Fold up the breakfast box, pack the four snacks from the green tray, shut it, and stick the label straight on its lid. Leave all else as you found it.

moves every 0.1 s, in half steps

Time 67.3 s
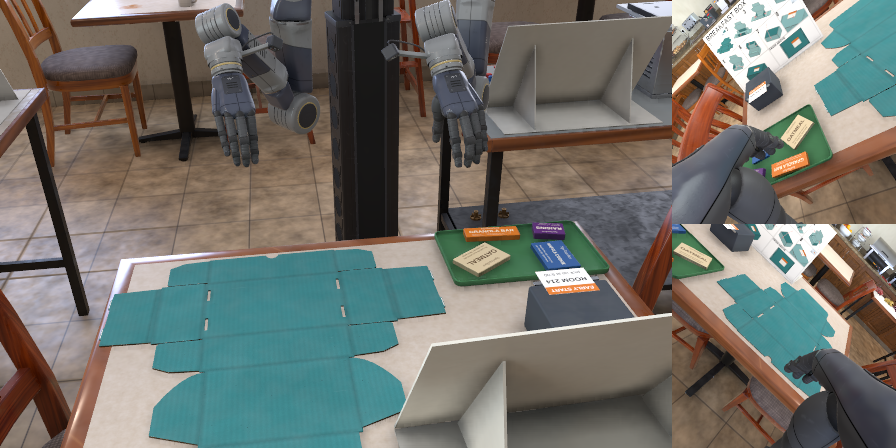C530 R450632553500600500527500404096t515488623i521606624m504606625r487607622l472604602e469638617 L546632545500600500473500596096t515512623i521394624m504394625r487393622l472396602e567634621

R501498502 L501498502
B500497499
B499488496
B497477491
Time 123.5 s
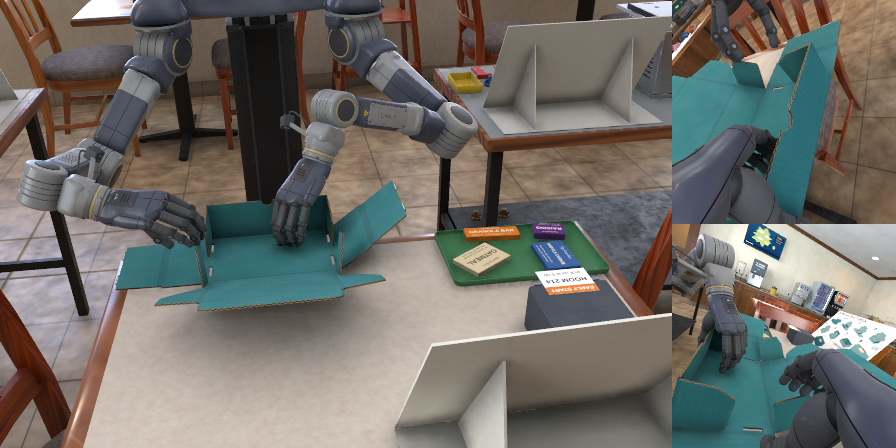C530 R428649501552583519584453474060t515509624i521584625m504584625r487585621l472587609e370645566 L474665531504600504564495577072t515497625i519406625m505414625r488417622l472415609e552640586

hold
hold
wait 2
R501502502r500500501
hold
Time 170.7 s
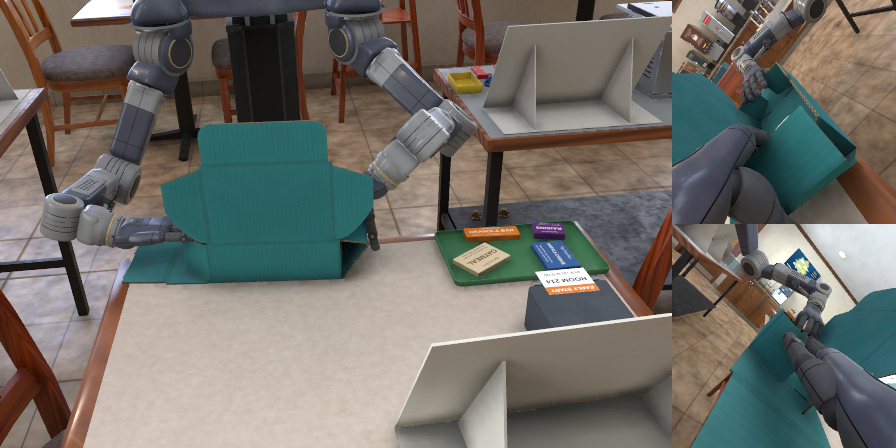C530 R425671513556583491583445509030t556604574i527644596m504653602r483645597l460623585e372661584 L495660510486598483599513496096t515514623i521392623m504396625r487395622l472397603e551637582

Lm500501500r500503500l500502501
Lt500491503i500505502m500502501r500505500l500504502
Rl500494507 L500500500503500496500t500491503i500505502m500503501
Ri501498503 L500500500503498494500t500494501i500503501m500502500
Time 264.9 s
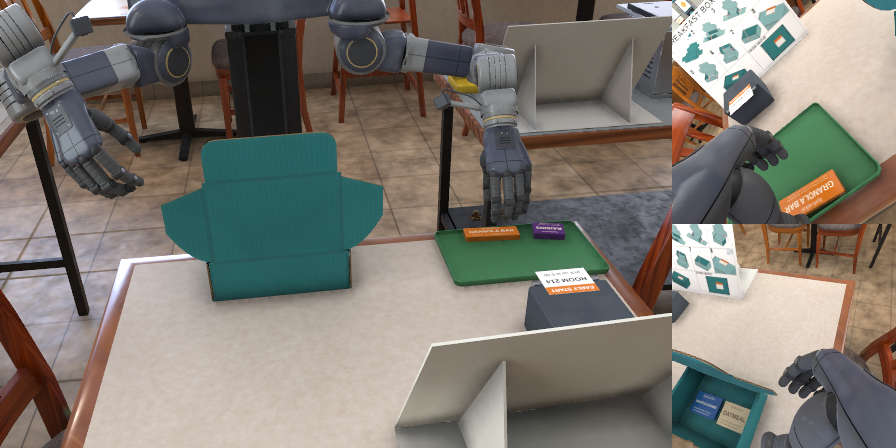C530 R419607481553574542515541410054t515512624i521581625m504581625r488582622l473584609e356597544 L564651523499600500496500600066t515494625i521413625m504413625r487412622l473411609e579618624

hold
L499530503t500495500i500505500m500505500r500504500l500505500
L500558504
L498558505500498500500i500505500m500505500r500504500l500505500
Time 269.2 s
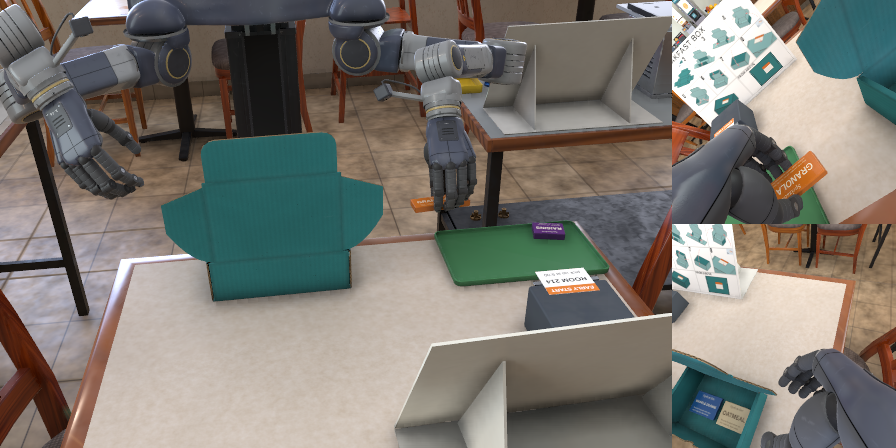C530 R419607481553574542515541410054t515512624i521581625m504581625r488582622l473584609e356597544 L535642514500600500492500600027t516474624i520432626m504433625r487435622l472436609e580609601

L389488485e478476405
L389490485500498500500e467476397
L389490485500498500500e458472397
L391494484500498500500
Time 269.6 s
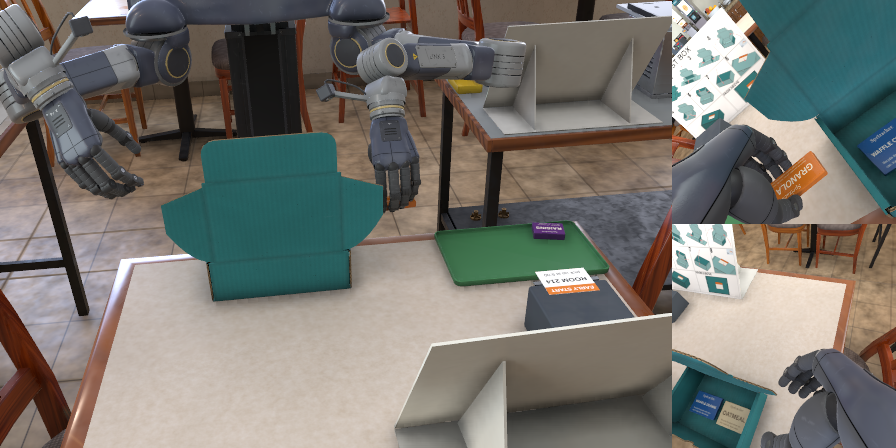C530 R419607481553574542515541410054t515512624i521581625m504581625r488582622l473584609e356597544 L510640510500600500490500600027t516475624i521432626m504433625r487435622l472436609e573603580

L391496484
L391498484e426488406
L391498484e422484415
L391498484498498501500e412484420
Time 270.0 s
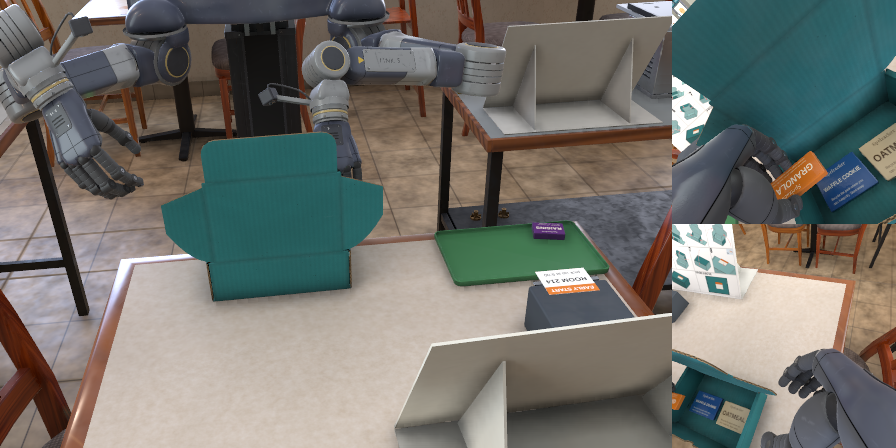C530 R419607481553574542515541410054t515512624i521581625m504581625r488582622l473584609e356597544 L486640506500600500490500599027t516475624i521432626m504433625r487435622l472436609e558599559

L392498485e407488429
L392498485e403490438
L402512487e410504451
L419536489e424518464
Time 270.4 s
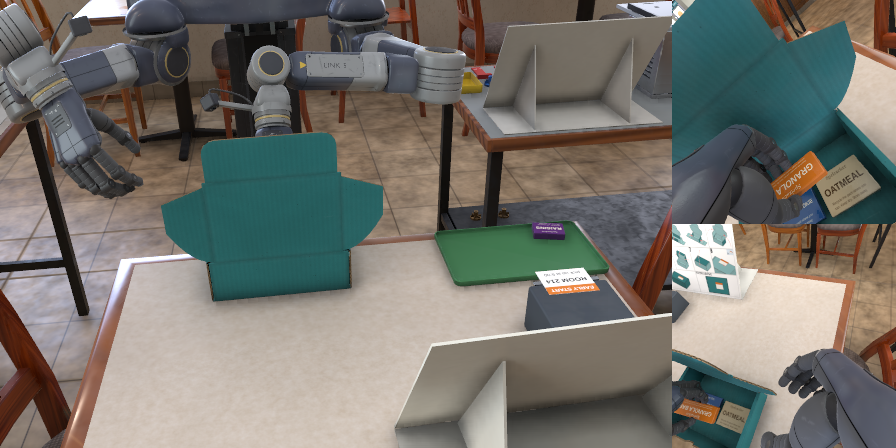C530 R419607481553574542515541410054t515512624i521581625m504581625r488582622l473584609e356597544 L463641503500600500489500599027t516475624i521432626m504433625r487435622l472436609e537597546

L446564493e450532479
L478584498t498482495i500511497e478544493
L498580501e496542500
L504558503e504530503
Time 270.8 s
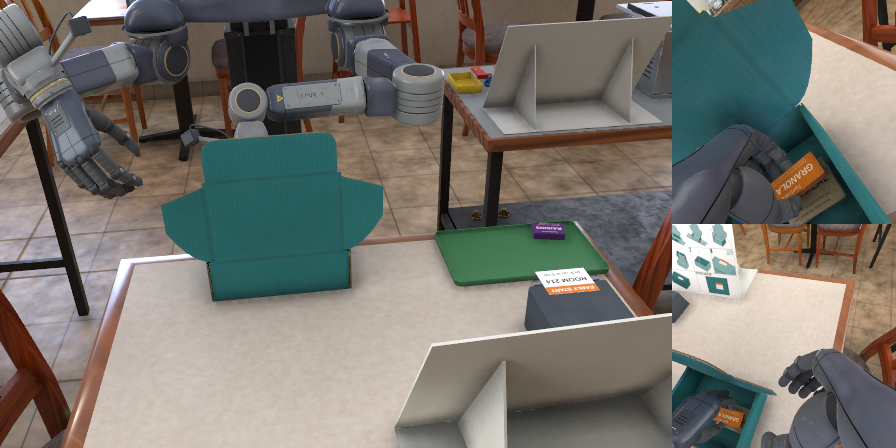C530 R419607481553574542515541410054t515512624i521581625m504581625r488582622l473584609e356597544 L456657502500600500489500599027t515475624i521432625m504433625r487435622l472436609e531605543

L502536504e498520501
L501512502
L501502502
hold
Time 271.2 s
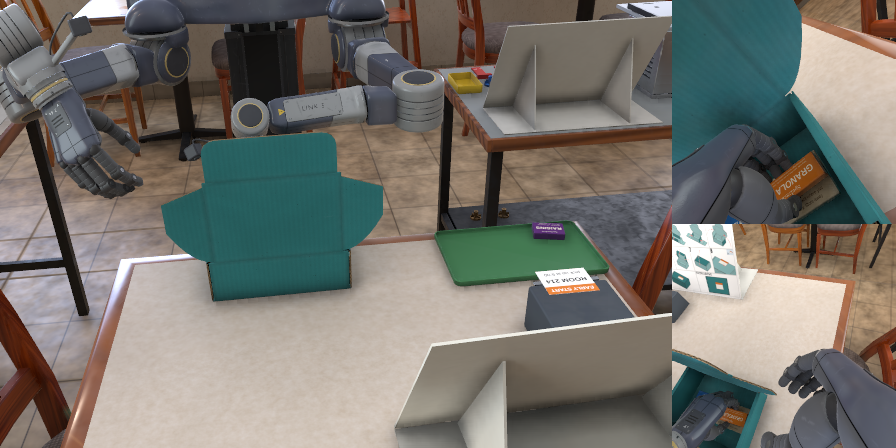C530 R418607481553574542515541410054t515512624i521581625m504581625r488582622l473584609e356597544 L456662502500600499489500599027t515475624i521432625m504433625r487435622l472436609e531608543

hold
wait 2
L504498503
hold
hold
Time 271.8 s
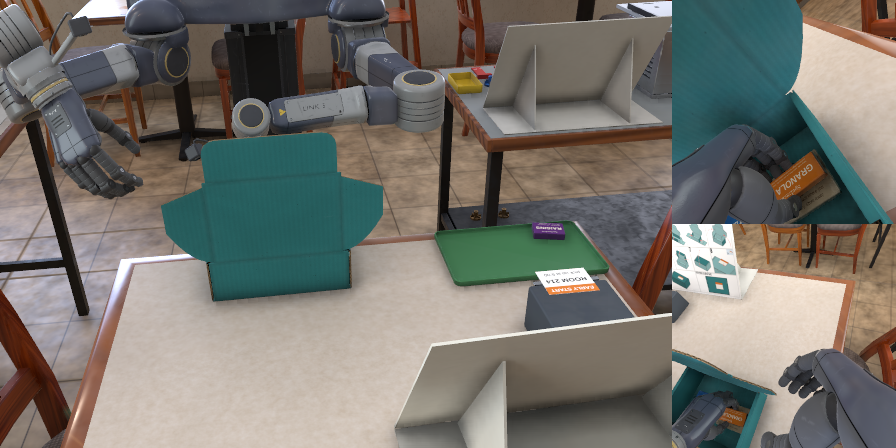C530 R419607481553574542515541410054t515512624i521581625m504581625r488582622l473584609e356597544 L456662502500600499489500599027t515475624i521432625m504433625r487435622l472436609e531608543

hold
Lt500491498i500505499m500502499r500502499
Lt499500500i500501500m500501500r500501500
Lt500501500i500498500m500498500r500498500l500498500
Lt500502500i500497500m500497500r500497500l500497500
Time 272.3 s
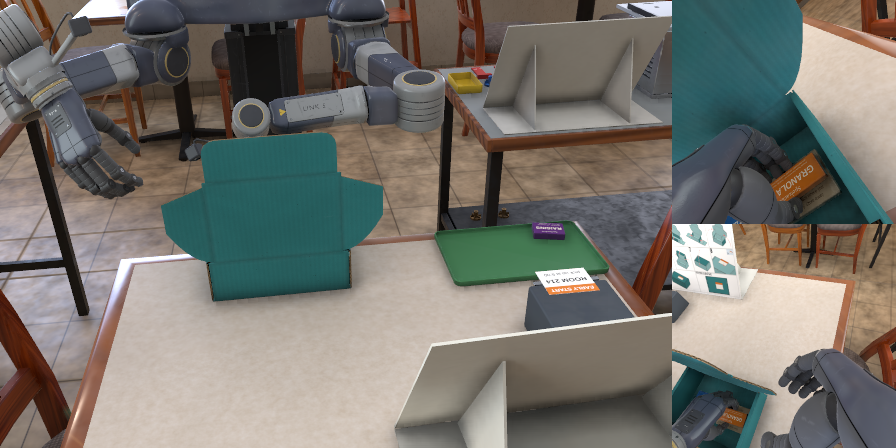C530 R419607481553574542515541410054t515512624i521581625m504581625r488582622l473584609e356597544 L456662502500600500489500599030t515477625i521431626m504432625r487433622l472436609e531608543

Lt500503500i500496500m500495500r500495500l500495500
Lt500507500i500493500m500492500r500489500l500489500
Lt500514500i500486500m500486500r500488500l500482500
Lt500511500r500488500
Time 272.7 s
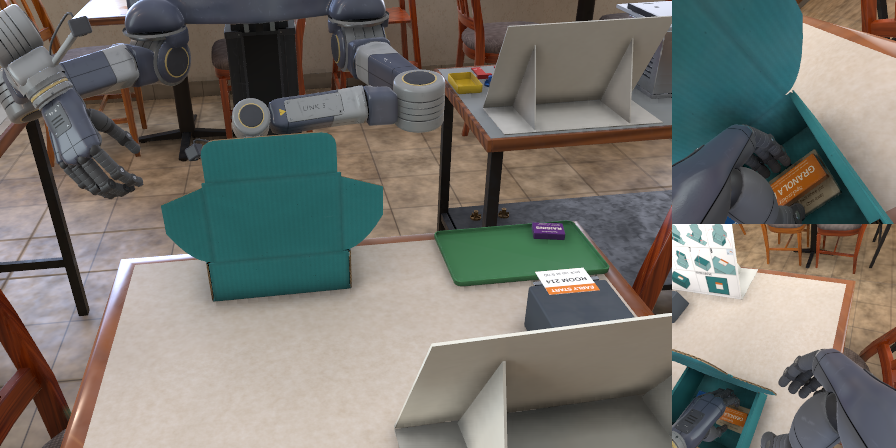C530 R419607481553574542515541410054t515512624i521581625m504581625r488582622l473584609e356597544 L456662502500600500489500599051t515486625i521420626m504421625r487422622l472421610e531608543

Lr500492499l501491500
Ll500495500
hold
Lr500499500
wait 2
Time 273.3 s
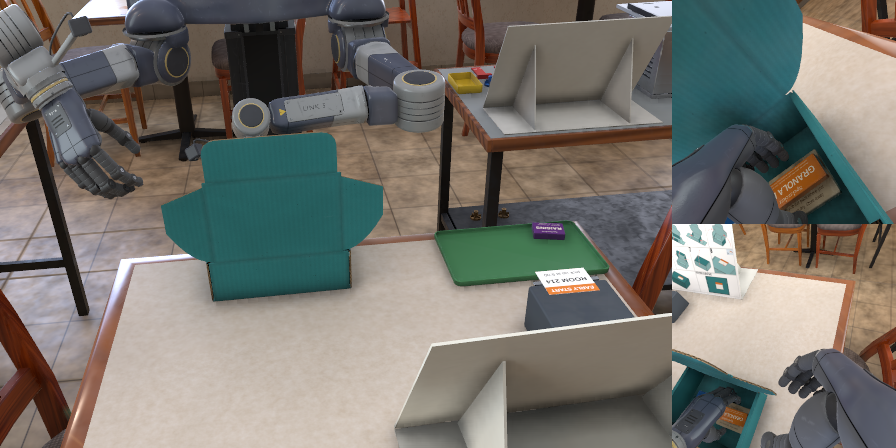C530 R419607481553574542515541410054t515512624i521581625m504581625r488582622l473584609e356597544 L456662502500600500489500599060t514491625i521416626m504416625r487415621l472413610e531608543

L501482502
L501450502
L504422503
Re502500499 L509406504e505450502
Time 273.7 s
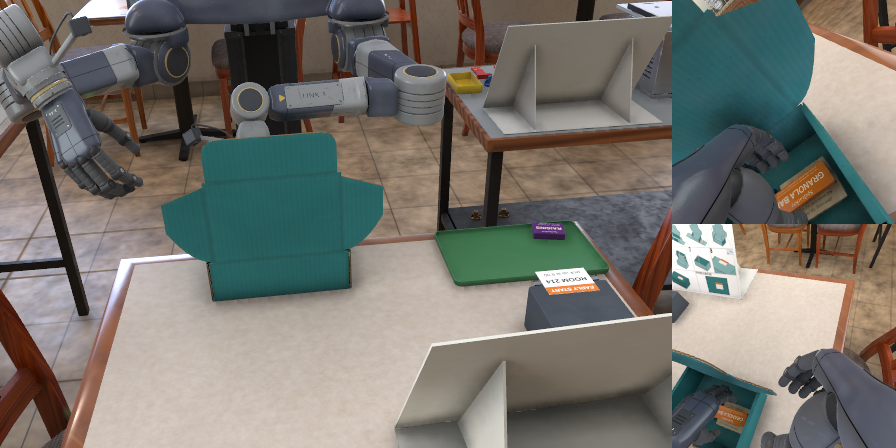C530 R419607481553574542515541410054t515512624i521581625m504581625r488582622l473584609e356597544 L456652502499600499489501599060t514491625i521416626m504416625r487415621l472413610e531604543

L533416507
L570448512502502499500
L596478519502506499500e590496545
L606492520500506500500e599506558
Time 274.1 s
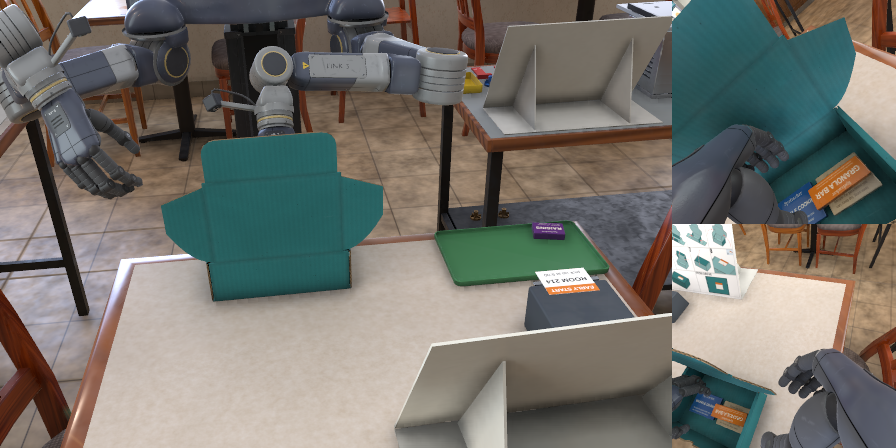C530 R418607481553574542515541410054t515512624i521581625m504581625r488582622l473584609e356597544 L469640504500600500491500600060t515491625i521416626m504416625r487415621l472413610e544598549

L606498520500506500500e595510567
L605500518500504500500e587514573
L603500519500504500500e579516580
L603500519500506500500e575516589
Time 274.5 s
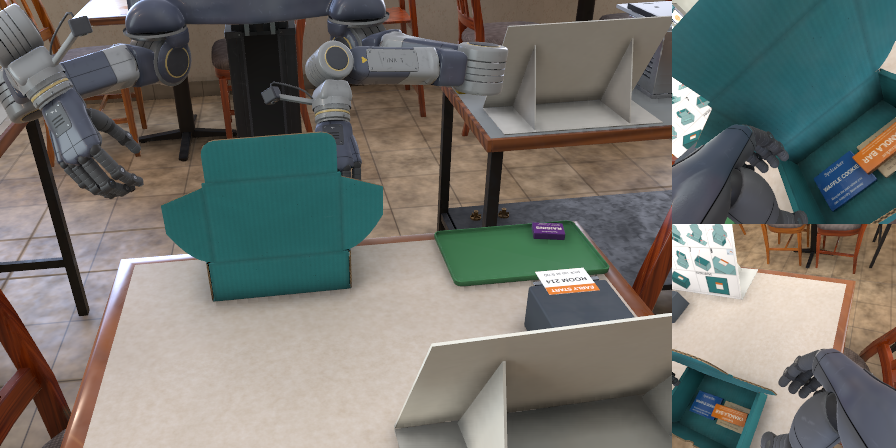C530 R419607481553574542515541410054t515512624i521581625m504581625r488582622l473584609e356597544 L492640508500600499494500600060t515491625i521416626m504416625r487415621l472413610e564600565

L605500518500506500500
L605500518500506500500
L603502519500506500500e545526596
L604504521500506500500e533520596
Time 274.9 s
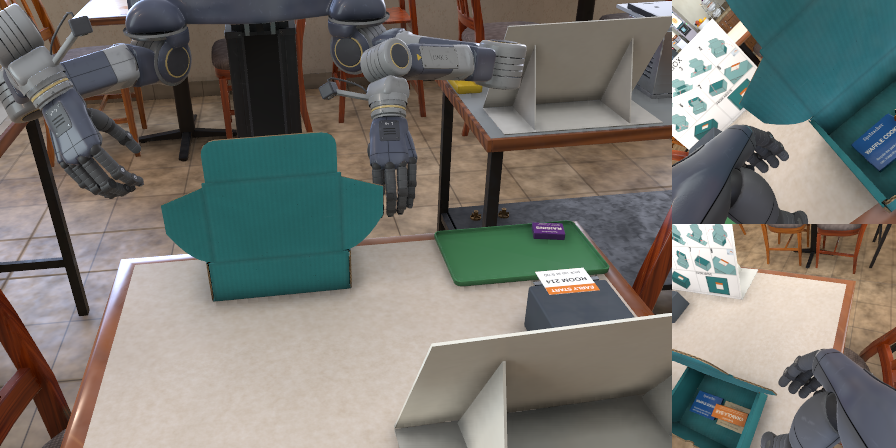C530 R419607481553574542515541410054t515512624i521581625m504581625r488582622l473584609e356597544 L516640511500600499499501600060t515491625i521416626m504416625r487415621l472413610e576605586

L604504521500506500500e524520591
L605504518500506500500e516524585
L605504518500506500500e509524577
L603506519502508499500e506522570
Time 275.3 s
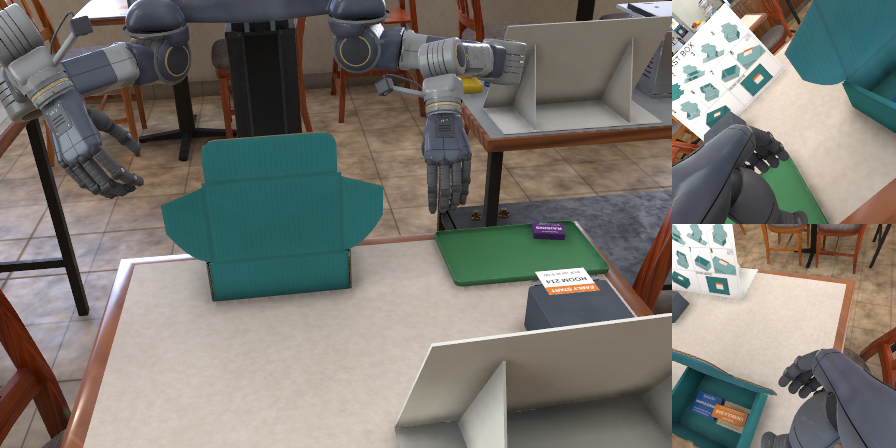C530 R419607481553574542515541410054t515512624i521581625m504581625r488582622l473584609e356597544 L539641515499600499504501600060t515491625i521416626m504416625r487415621l472413610e581610606

L603506519502508499500e501518556
L603504519500506500500e498516547
L603504519499506498500e497516540
L603504519499508498500e496512531
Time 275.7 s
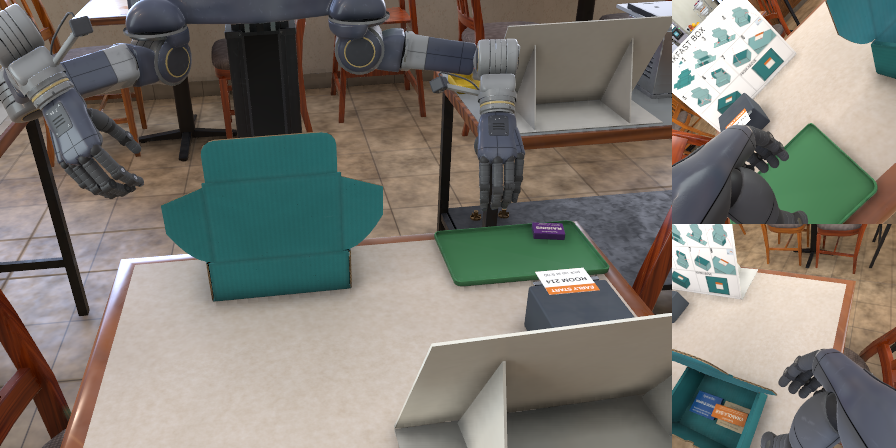C530 R419607481553574542515541410054t515512624i521581625m504581625r488582622l473584609e356597544 L559643518499600500508500600060t515491625i521416626m504416625r487415621l472413610e580614618

L603504519500508500500
L603506519500506500500
L592520519499506498500
L575544517499506498500e496518505
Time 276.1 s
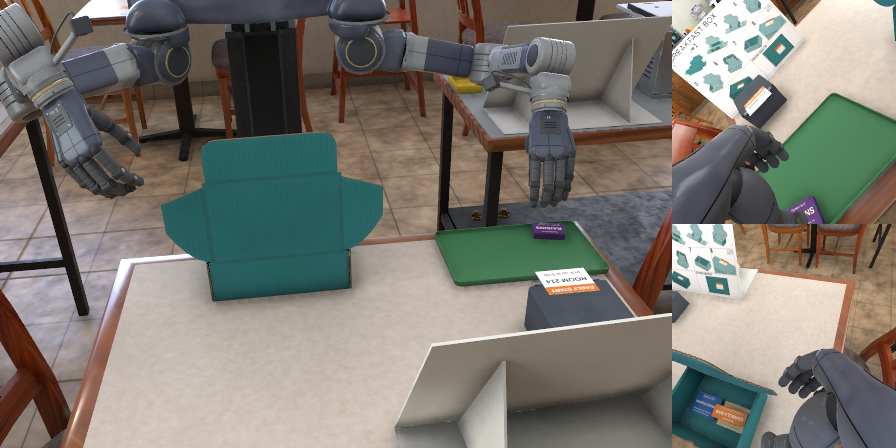C530 R419607481553574542515541410054t515512624i521581625m504581625r488582622l473584609e356597544 L584645522499600499514501599060t515491625i521416626m504416625r487415621l472413610e580618621

L550546512
L521522505
L503502501
hold
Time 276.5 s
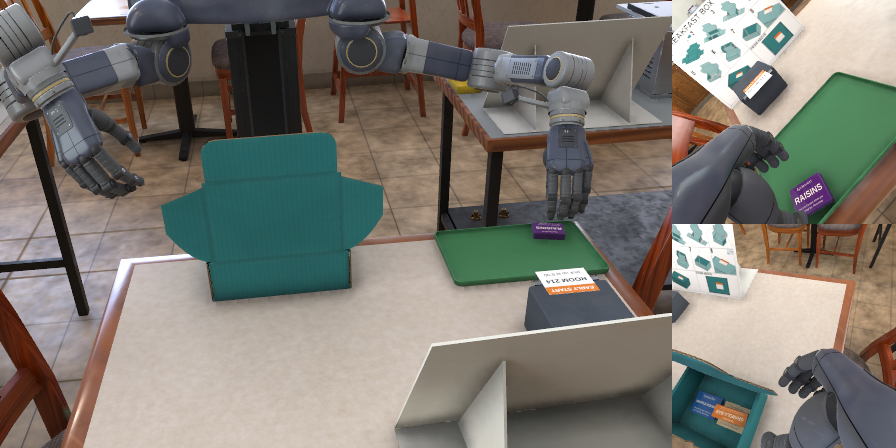C530 R419607481553574542515541410054t515512624i521581625m504581625r488582622l473584609e356597544 L591652524499600499516501599060t515491625i521416626m504416625r487415621l472413610e579620622

hold
hold
hold
L496498502
hold
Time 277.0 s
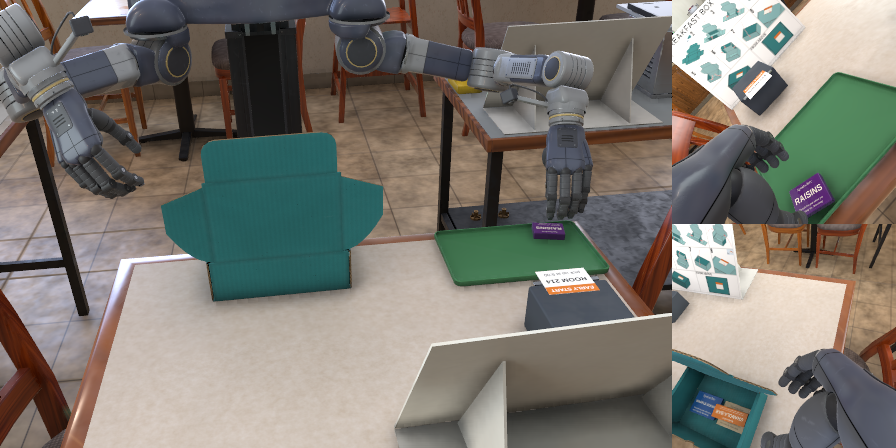C530 R419607481553574542515541410054t515512624i521581625m504581625r488582622l473584609e356597544 L590651524500600499516501599060t515491625i521416626m504416625r487415621l472413610e579620622

hold
hold
L496528502t501498500i500501500m500501500r500501500l500501500
L495558503500498500500t501493500i500503500m500502500
L496558505t500498500i500501500m500501500
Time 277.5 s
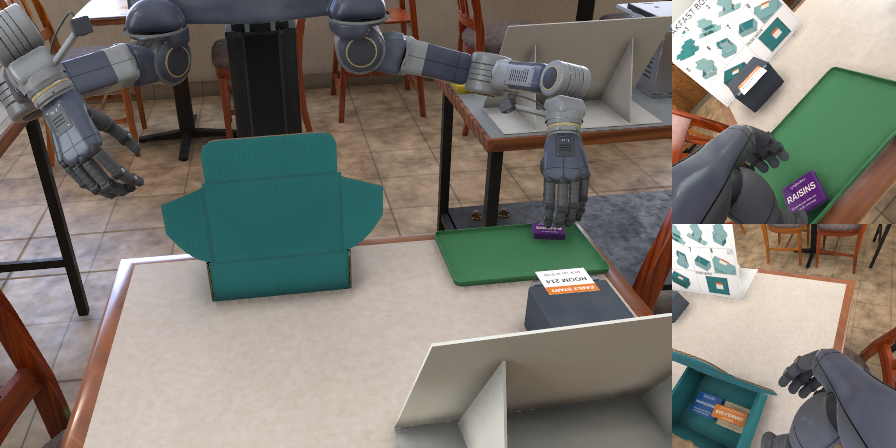C530 R419607481553574542515541410054t515512624i521581625m504581625r488582622l473584609e356597544 L590658524500600500515500599057t515489625i521416626m504417625r487416621l472414610e578624622

L496540502500498500500t500501500
L497520495
L497506486
L496500484
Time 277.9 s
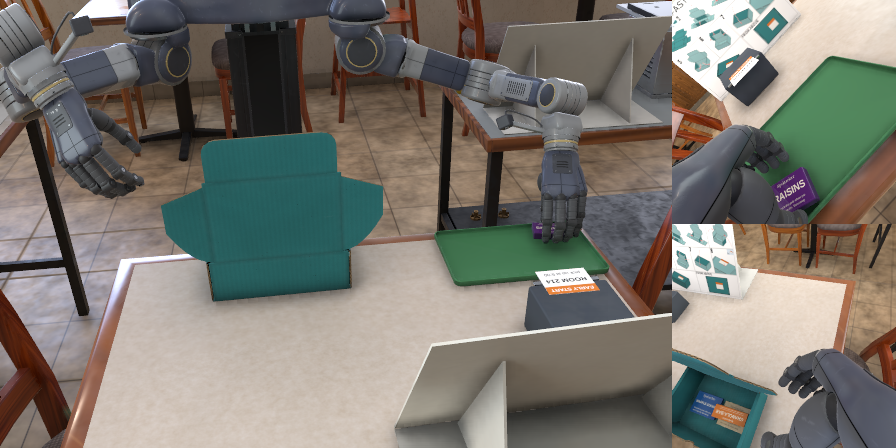C530 R419607481553574542515541410054t515512624i521581625m504581625r488582622l473584609e356597544 L589663522499600500514500599058t515490625i521417626m504417625r487416621l472414610e577627621

L496500484e505490484
L498506492
L499510498
L498510501
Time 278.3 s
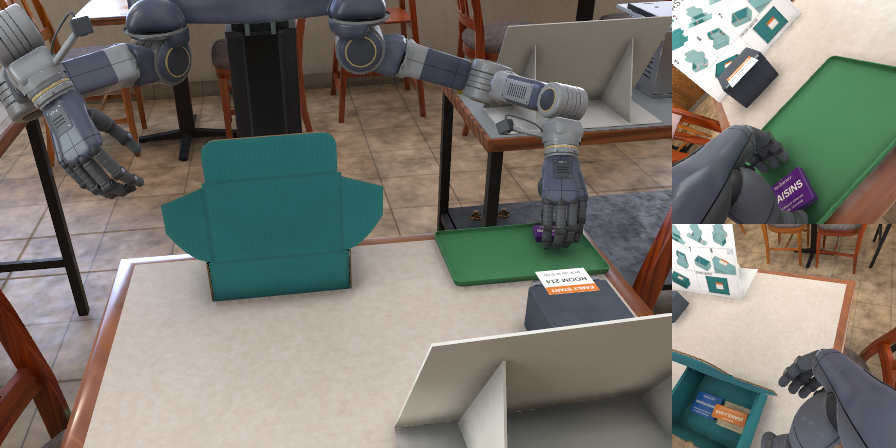C530 R419607481553574542515541410054t515512624i521581625m504581625r488582622l473584609e356597544 L589665520499600500514500599058t515490625i521417626m504417625r487416621l472414610e577626620

hold
hold
hold
Lt500496500i500505500m500505500r500505500l500504500
hold
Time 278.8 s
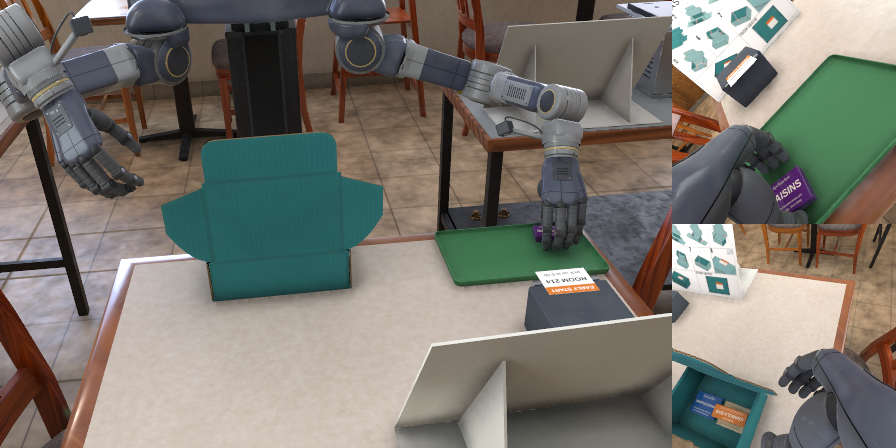C530 R419607481553574542515541410054t515512624i521581625m504581625r488582622l473584609e356597544 L589665520499600500514500599058t515490625i521417626m504418625r487417621l472415610e577627620

Lm500505500r500505500
Lt500496500i500505500m500505500r500505500l500503499
Lt500496500i500505500m500505500r500505500l500503500
Lt500496500i500506500m500505500r500505500l500504500
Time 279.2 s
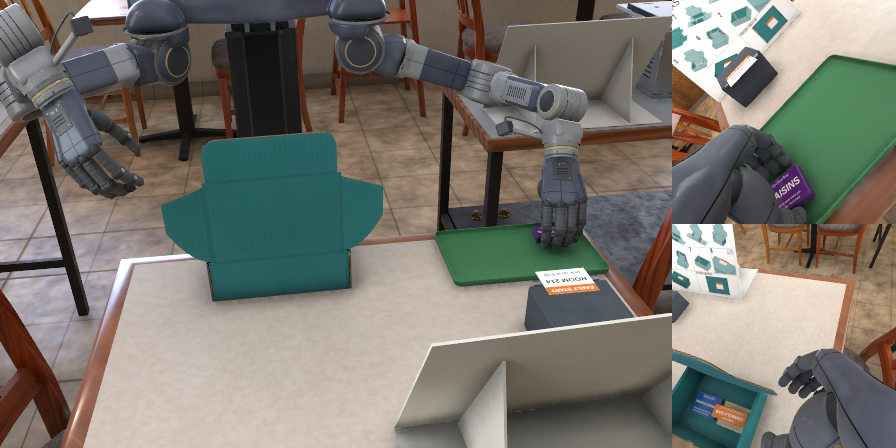C530 R419607481553574542515541410054t515512624i521581625m504581625r488582622l473584609e356597544 L589665520499600500514500599047t515487625i521424626m504426625r487425622l472420609e577627620

Lt500495500i500506500m500505500r500505500l500505500
Lt500495500i500506500m500505500r500505500
Lt500495500i500506500m500505500r500505500l500504500
Lt500494500i500506500m500505500r500505500l500505500
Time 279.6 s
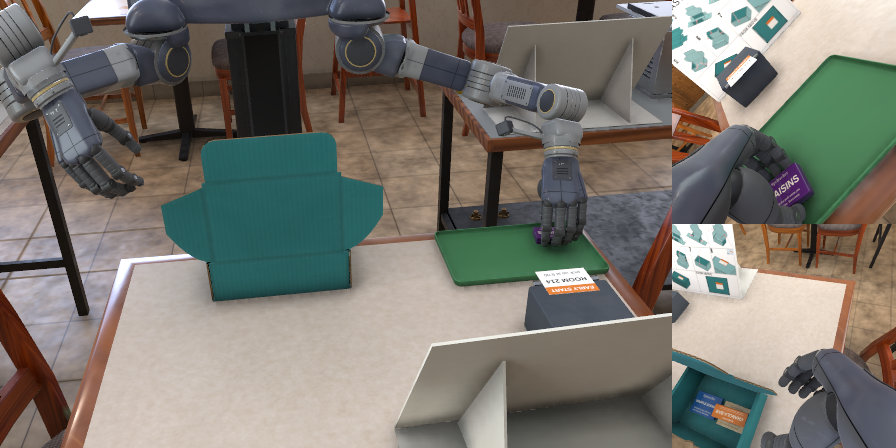C530 R419607481553574542515541410054t515512624i521581625m504581625r488582622l473584609e356597544 L589665520499600500514500599038t515484625i521430626m504431625r487431622l472426609e577627620

Lt500499500i500501500m500505500r500505500l500505500
Lt501495499i500503499m500501500r500506500l500509500
Lt501488498i500506498m500501499
Lt501480496i499510497m500502498r500502499
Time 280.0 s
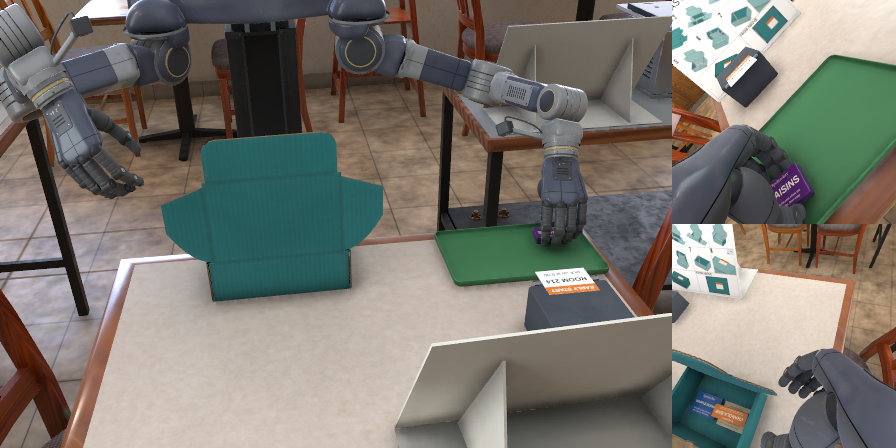C530 R419607481553574542515541410054t515512624i521581625m504581625r488582622l473584609e356597544 L589665520500600500514500599036t515483625i521432625m504432625r487435622l472435609e577627620

Lt501479496m500503499r500503499
Li499510498m500504499
Lr501502499
hold
hold
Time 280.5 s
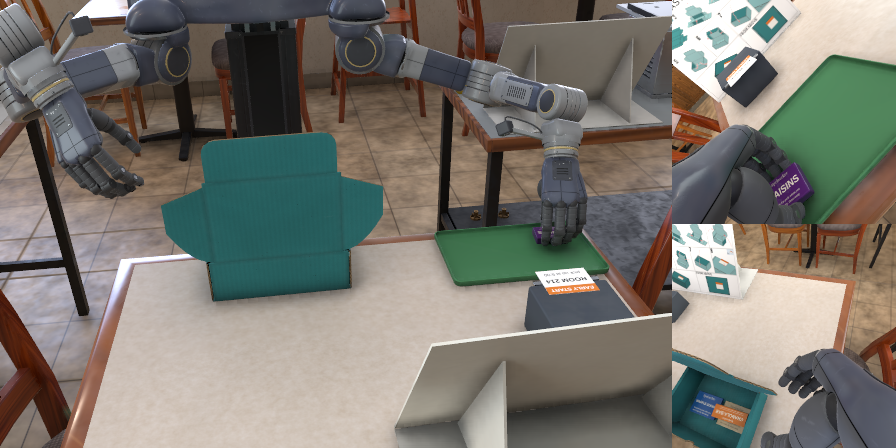C530 R419607481553574542515541410054t515512624i521581625m504581625r488582622l473584609e356597544 L589665520499600500514500599035t515482624i521432626m504433625r488434621l472435609e577627620

hold
L501482502
L501450502
L491422500
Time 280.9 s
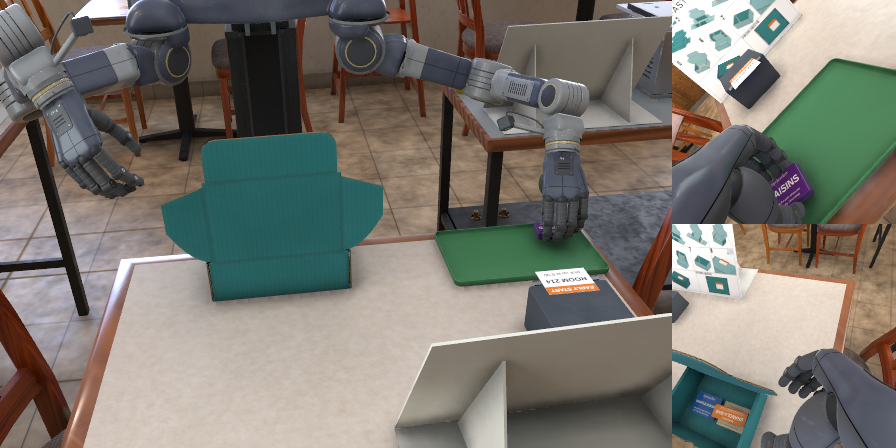C530 R419607481553574542515541410054t515512624i521581625m504581625r488582622l473584609e356597544 L589661520499600500514500599035t515482624i521431626m504432625r488434621l472435609e578625619

L475408500500498500500e515450494
L452422496500496500500e512454493
L423452492500494500500e506474494
L403476489500492500500t499481496i500511497m501505498r500502500e503486489
